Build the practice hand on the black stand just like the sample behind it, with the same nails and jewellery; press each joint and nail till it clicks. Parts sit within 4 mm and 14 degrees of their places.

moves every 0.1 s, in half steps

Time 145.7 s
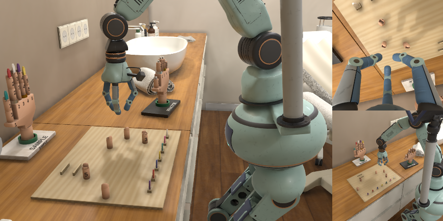C521 R463593491501600501416501446028t500477646i519511646m481511646e528473510

R465546428498434501500
R472538443498452501500
R480530458499468503500
R488520472499480503500
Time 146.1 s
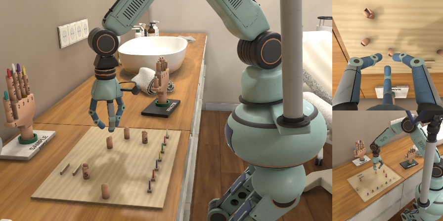C521 R457601479500600501438501422028t500477646i519511646m481511646e519480503

R494510485498490501500
R498504494
hold
R500500500
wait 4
R500502500
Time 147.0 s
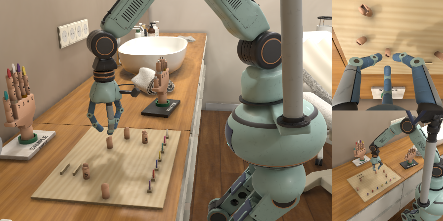C521 R457602478500600500440500420028t500477646i519511646m481511646e517482502

R500506500
R502514499
R501522497
R499530498
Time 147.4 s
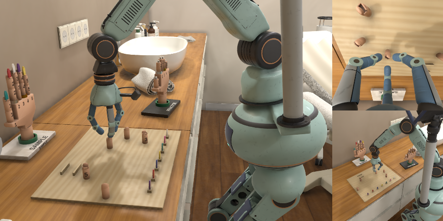C521 R457604478500600500440500420028t500477646i519511646m481511646e516483501

R500536500
R500532500
R500520500
R500508500
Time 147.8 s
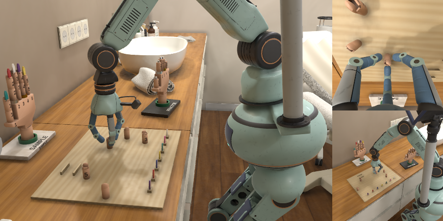C521 R457611477500600500440500420028t500477646i519511646m481511646e513486500

R500502500
hold
Rt500505500i496498500m504498500
hold
Rt500505500i496498500
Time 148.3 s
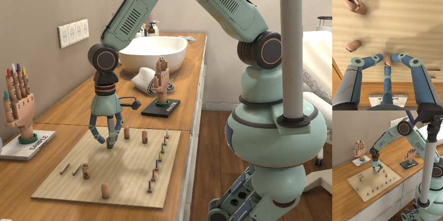C521 R457611477500600500440500420023t500481646i517509646m483510646e513486500

Rt500505500i496498500m504498500
Rt500505500i496498500
Rt500505500i496498500m504498500
Rt500501500i499499500m500499500
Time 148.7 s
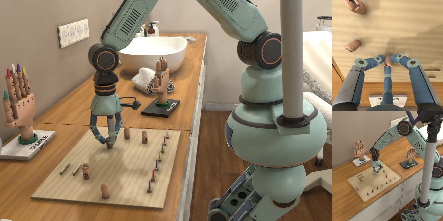C521 R457611477500600500440500420015t500485647i513508647m486508647e513486500

Rt500509495i488492493m512493493
Rt500519489i476486483m523486484
Rt500526483i469482474m531483475
Ri470483476m529483477
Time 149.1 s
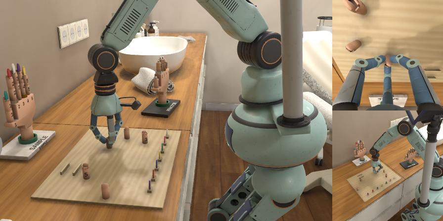C521 R457611477500600500440500420012t500487646i512507646m487507646e513486500

hold
Rt500523485
hold
hold
R501494502
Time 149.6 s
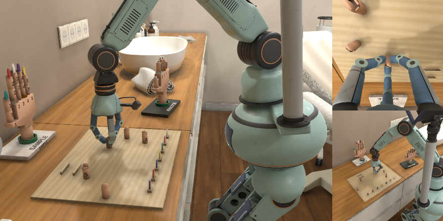C521 R457611477500600500440500420011t500487645i511507646m488508645e513486500

R502486504500504500500
R505472513500512500500
R513458525500522500500
R520448542500540500500
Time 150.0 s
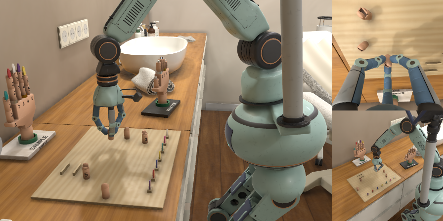C521 R459604482500600500430500429011t500487645i511507646m488508645e517482503

R527440558500558500500
R532440567499572498500
R535444572499584498500
R536448576501592497500
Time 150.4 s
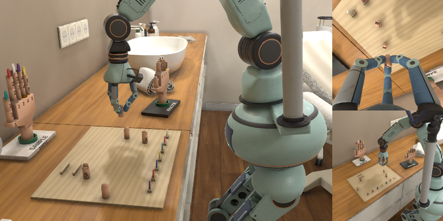C521 R466591497500600499402499479011t500487645i511507646m488508645e528472511

R535454572501594497500
R533458573502596499500
R534462570502594499500
R534464570499594498500
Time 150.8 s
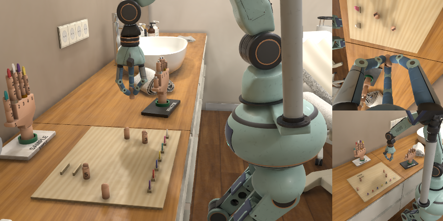C521 R474582512499600500413500549011t500487645i511507646m488508645e540465518

R532464571499594498500
R533466573502594499500
R536468576502594499500
R538470580501590497500
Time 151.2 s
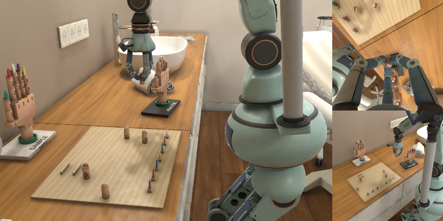C521 R481574529500600499467500594011t500487645i511507646m488508645e551461521

R539472581501586497500
R538478580502574499500
R534486575502564499500
R527494558502546499500
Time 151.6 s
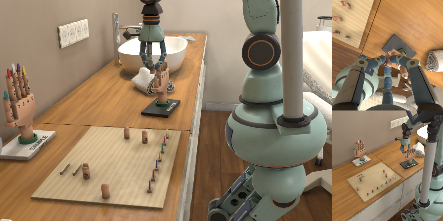C521 R489570545500600499520501598011t500487645i511507646m488508645e558460522

R520500543502530499500
R513502527502516499500
R506502515502508499500
R501502508
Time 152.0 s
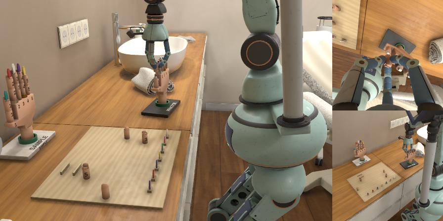C521 R492570550500600500531500595011t500487645i511507646m488508645e559459523

hold
hold
R500500500500500500500
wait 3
R499502498
R499506498500502500500
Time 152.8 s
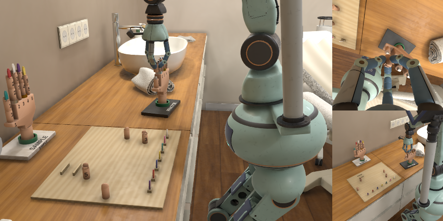C521 R492571551500600500531500595011t500487645i511507646m488508645e558459523

R500510500
R500512500500502500500
R500516500
R502518499502502499500
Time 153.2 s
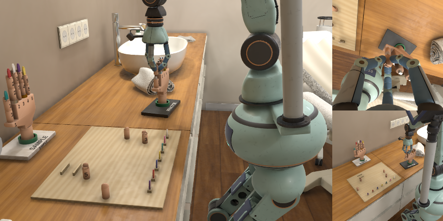C521 R492573551500600500533500594011t500487645i511507646m488508645e557460523

R500518500
R499518498501500502500
R499520498
R500522500
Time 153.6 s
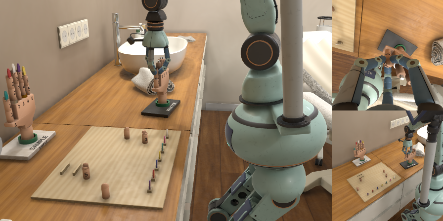C521 R492577551499600501533499594011t500488645i511507645m488508645e555460524

R500524500
R500522500
hold
R502516499
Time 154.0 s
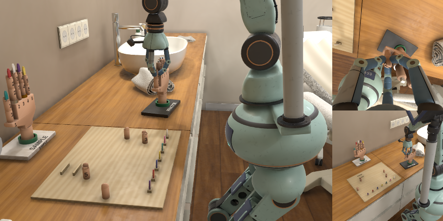C521 R492578551499600501533499594011t500487645i511507645m488507645e554460524

R500508500
R500500500
R500496500
R500494500
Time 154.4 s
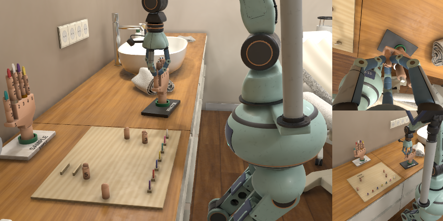C521 R492578551500600501533499594011t500487645i511507645m488507645e555460524

hold
hold
R501494497
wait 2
Rt500518490i477486484m523486484
Rt500506497i492495496m508495496
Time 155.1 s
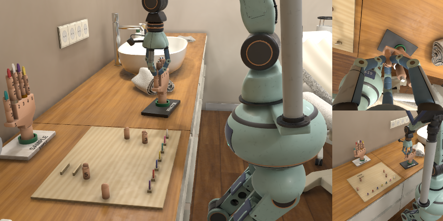C521 R492577551499600501533499594011t500487645i511507645m488508645e555460524

R500496500t500499500i501500500m499500500
Rt500497500i502502500m497501500
Rt500496499i504502499m496502499
Rt500494500i506503500m495503500
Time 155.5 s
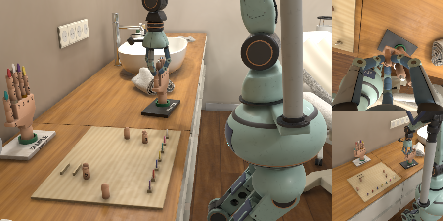C521 R492577551499600501533499594018t500484645i514509646m485509646e555460524

hold
Rt500496501
hold
hold
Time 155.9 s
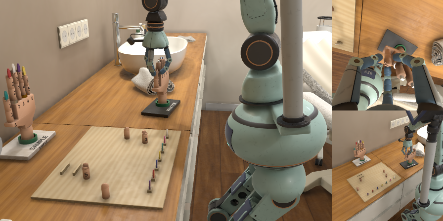C521 R492577551499600501533499594028t500478646i519511646m481511646e555460524

R500492500m500500501
R499484498
R500472496500498500500
R501464491500492500500
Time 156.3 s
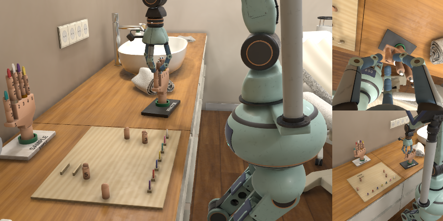C521 R492572550499600501532499595029t500478646i519511646m481511647e558460523

R503466475499478498500
R504476459499462498500t500504500i496498500m505497500
R504492442500442500500
R504508431500424500500t500504500i496498500
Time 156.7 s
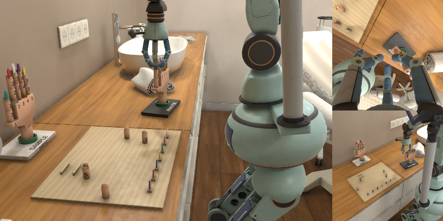C521 R493568540499600501497499600021t500481646i516510646m485509647e563458521

R505520429499412498500t500502499i497498498m504497498
R505526430497404499500t500511495i486492492m515491491
R503526436497402499500t500503499i495497498m505497498
R504524442497404499500t500509496i488493494m512493493
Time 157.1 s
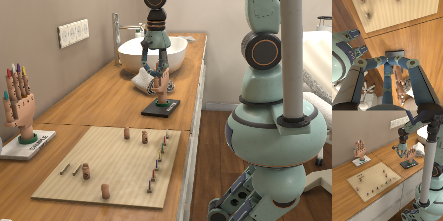C521 R493574525500600501432500573004t500488644i508505643m493504643e563458520

R504526442498402501500t500496504i506503505m492505505
R505526446498402501500t500501500i498499500m502499500
R504524448500402500500t500495503i506504504m493505504
R502524449500402500500m495503502
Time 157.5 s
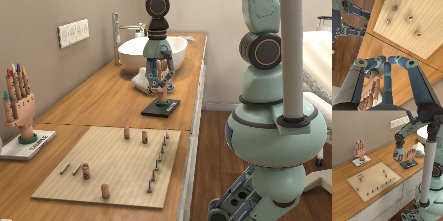C521 R494579513500600501400500506008t500487645i510506645m491505645e560459520

R502526449500402500500
R503526451498404501500
R505526450497402499500
R503524451500404500500
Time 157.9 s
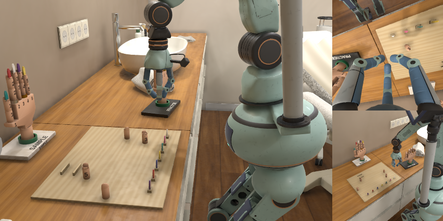C521 R495585502500600500422500437015t500484646i513507646m487508646e555460518

R502526449500402500500
R504528448498402501500
R504530446498402501500
R504532446500404500500
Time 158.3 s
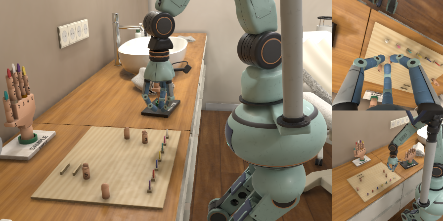C521 R496591490500600500486500401015t500484646i513508647m487508646e548462514

R503534440500402500500
R505536439500404500500
R505538439498410501500
R504536442498422501500
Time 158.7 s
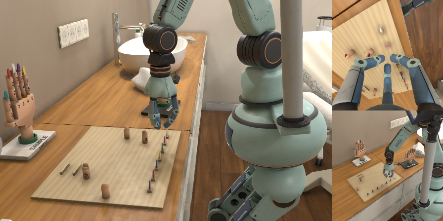C521 R497600477500600500554500416015t500484646i513508647m486508646e540466507

R504532448500436500500
R504528459500454500500
R504520472498470501500
R501510487498486501500
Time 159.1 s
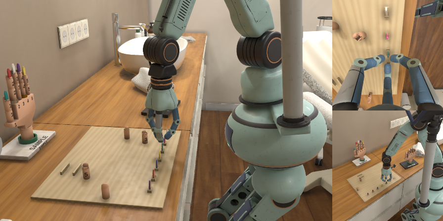C521 R497605469500600500578500437015t500484646i513508647m486508646e535470500

R500504494497494499500
hold
R500500500500500500500
hold
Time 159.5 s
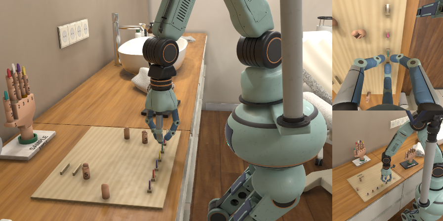C521 R497605469500600500579500438015t500484646i513508647m486508646e535470499

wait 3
R500502500
R500504500
R502508499
R501512497
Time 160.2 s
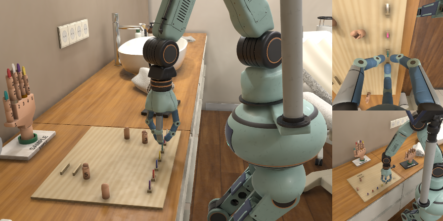C521 R497606469500600500578500438015t500484646i513508647m486508646e534471499

R501518497
R500522500
R500518500
R500512500
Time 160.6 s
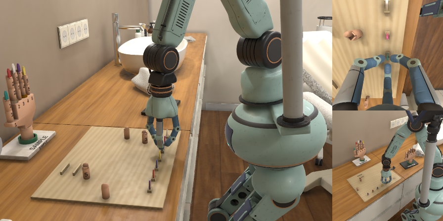C521 R497610468500600500578500438015t500484646i513508647m486508646e531473497

R500508500
hold
hold
Rt500505500i496498500m504498500
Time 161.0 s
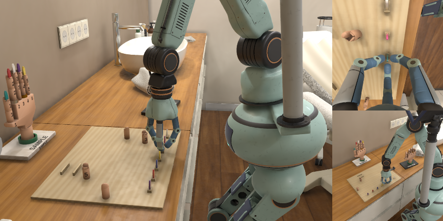C521 R497611468500600500579500438015t500485646i513508647m487508646e531473497

hold
Rt500505500i496498500m504498500
Rt500505500i495497500m504498500
Rt500505500m504498500
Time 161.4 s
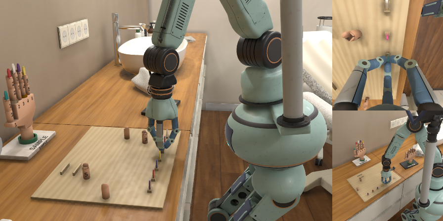C521 R497611468500600500579500438004t500491647i509505647m491505647e531473497

Rt500500499i500499500m504498500
Rt500499499m504497500
Rt500503499i496497498m502499499
R500500500t500508498i491495496m504497497
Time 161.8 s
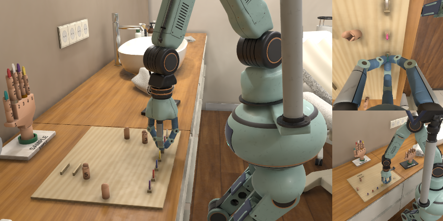C521 R497611468500600500579500438002t500491647i509505647m494504647e531473497

Rm504498497
hold
Rm504498497
hold
Ri493494495
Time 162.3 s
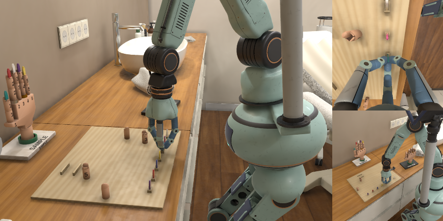C521 R497611468500600500579500438000t500492647i508506647m494504646e531473497

hold
hold
R500496500
R501490502
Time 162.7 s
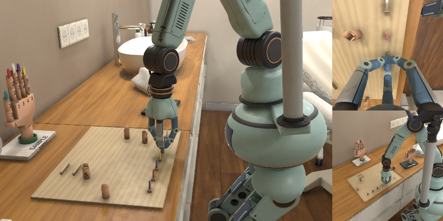C521 R497610468500600500578500438000t500492647i508506647m494504645e531473497

R499480509
R498468520
R498456542500502500500
R497448560500504500500
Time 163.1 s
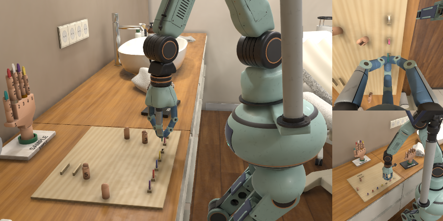C521 R497603475500600500578500437000t500492647i508506647m494504645e536469502

R495440580502504499500
R493438592502506499500t500506496i493493495
R493438596502506499500t500507496i492492495m504497498
R494438598502506499500t500508496i491491494m505497497
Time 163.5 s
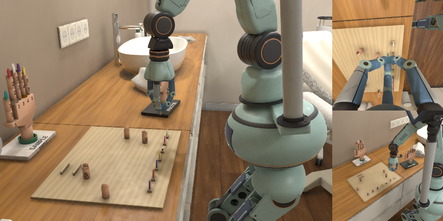C521 R496589495500600499575500434000t500492647i508505647m494503645e549462514

R494440600502508499500
R493440603502508499500
R491442602502508499500
R491444603502508499500
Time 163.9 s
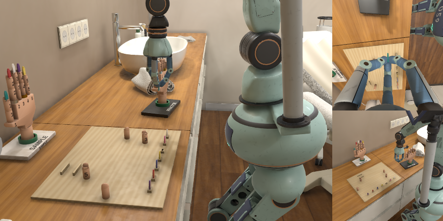C521 R494576517500600499571499429000t500492647i508505647m495503645e561459520

R492448605502508499500
R492452601504506500500
R492460594504506500500
R493470586
